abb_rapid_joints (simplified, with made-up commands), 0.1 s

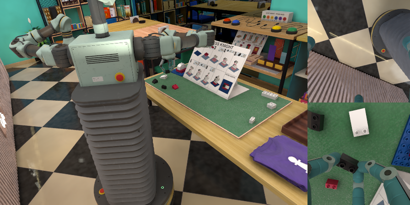R joints 78 61 -85 116 -132 107 -86, 427 -313 89, 0 -1 -100, 30 -96 1, 18, tips 0 -40 146, 5 2 146, -5 2 146. L joints 91 64 -66 132 -125 138 -72, 343 295 252, 0 0 -100, 0 -100 0, 142, tips 0 82 147, 71 -41 147, -71 -41 147. Torso joints 316. Base. Camera -985 -262 702, 85 5 -52, 0 -100 -10
T_ROB_R: MoveAbsJ [78.1,61.1,-84.8,116.1,-131.7,106.6,-86.1], v10, fine, tool0;
T_ROB_R: g_MoveTo 17.8;
T_ROB_R: Set_thumb [0.0,-39.8,146.1];
T_ROB_R: Set_index [5.3,2.1,145.8];
T_ROB_R: Set_middle [-4.9,2.0,146.1];
T_ROB_L: MoveAbsJ [90.8,63.8,-66.0,131.7,-125.2,137.9,-71.8], v10, fine, tool0;
T_ROB_L: g_MoveTo 142.1;
T_ROB_L: Set_thumb [0.0,82.0,146.6];
T_ROB_L: Set_index [71.1,-41.0,146.5];
T_ROB_L: Set_middle [-71.1,-41.0,146.5];
Set_torso [316.4];
Set_base [0.0,0.0,0.0];

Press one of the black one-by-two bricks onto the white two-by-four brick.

T_ROB_R: MoveAbsJ [79.3,60.6,-82.1,105.2,-131.1,109.8,-75.9], v500, fine, tool0;
T_ROB_R: g_MoveTo 27.5;
T_ROB_R: Set_thumb [0.0,-17.1,139.3];
T_ROB_R: Set_index [-20.6,-11.9,124.9];
T_ROB_R: Set_middle [20.7,-11.8,124.6];
Set_base [-0.1,0.0,0.0];
